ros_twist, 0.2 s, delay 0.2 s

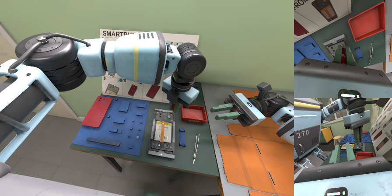R 476 -191 111, -32 95 0, 95 32 0, 20. L 509 -53 69, 0 0 -100, -61 -79 0, 10. Base. Head 9 49. Camera 223 12 439, 65 10 -75, 15 -99 0

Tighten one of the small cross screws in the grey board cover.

right_twist: {linear: {x: 0.000, y: 0.000, z: 0.000}, angular: {x: 0.00, y: 0.00, z: 0.00}}
right_gripper: {position: 0.020}
left_twist: {linear: {x: 0.004, y: -0.003, z: 0.000}, angular: {x: 0.00, y: -0.02, z: -0.06}}
left_gripper: {position: 0.000}
cmd_vel: {linear: {x: 0.000, y: 0.000}, angular: {z: 0.00}}
head: {pan: 0.00, tilt: 0.00}
